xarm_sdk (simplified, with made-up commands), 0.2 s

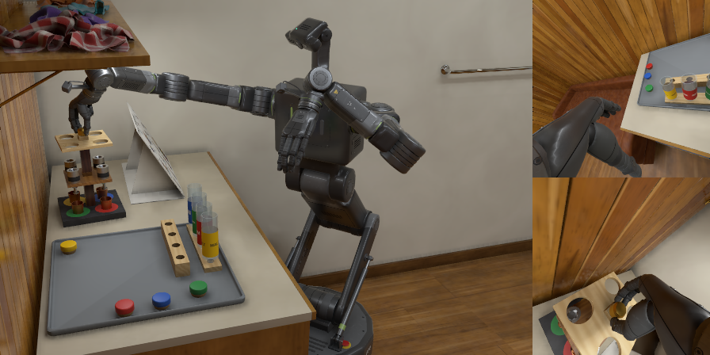R 556 -588 1110, 0 0 -100, -17 -98 0, 26, tips 15 25 124, 24 66 126, 7 66 126, -10 42 56, -22 42 51. L 499 149 1135, -1 0 -100, -100 0 1, 96, tips 15 12 123, 21 -106 124, 4 -106 125, -13 -107 122, -28 -104 102. Base. Camera 1766 796 1665, -80 -46 -38, -50 86 1
right.set_servo_cartesian([556.1, -587.9, 1110.3, 179.9, 0.0, -10.1])
right.set_gripper_position(230)
right.move_thumb(15.2, 25.3, 124.3)
right.move_index(24.4, 66.1, 125.6)
right.move_middle(6.5, 66.5, 125.6)
right.move_ring(-9.9, 41.7, 56.2)
right.move_little(-21.8, 41.9, 50.5)
left.set_servo_cartesian([499.3, 149.0, 1134.7, 179.7, 0.0, -89.9])
left.set_gripper_position(850)
left.move_thumb(15.1, 12.0, 123.1)
left.move_index(21.1, -105.7, 124.2)
left.move_middle(4.0, -106.2, 125.3)
left.move_ring(-12.5, -106.9, 121.5)
left.move_little(-28.1, -104.4, 102.2)
base.move(0.0, 0.0, 0.0)

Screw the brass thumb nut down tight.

right.set_servo_cartesian([555.6, -588.0, 1109.6, 180.0, 0.0, 5.4])
right.set_gripper_position(291)
right.move_thumb(15.2, 21.3, 124.3)
right.move_index(24.4, 71.1, 125.6)
right.move_middle(6.6, 71.5, 125.6)
right.move_ring(-9.9, 41.7, 57.2)
right.move_little(-21.8, 40.9, 51.5)
left.set_servo_cartesian([499.4, 148.7, 1134.7, 179.7, 0.1, -89.9])
base.move(0.1, 0.0, 0.0)
